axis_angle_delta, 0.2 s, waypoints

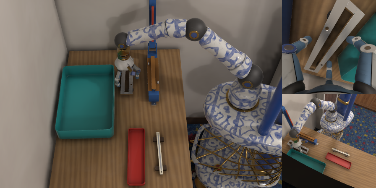R 639 67 33, 0 1 -100, 95 31 1, 102, tips 0 -59 147, 51 30 147, -51 30 147. Camera 159 1132 1448, 21 -56 -80, -94 -33 -2

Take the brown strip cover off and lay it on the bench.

position: 0.0 0.0 0.0; gripper: 9.9; thumb: 0.0 0.3 0.0; index: 0.0 -0.1 0.0; middle: 0.0 -0.1 0.0
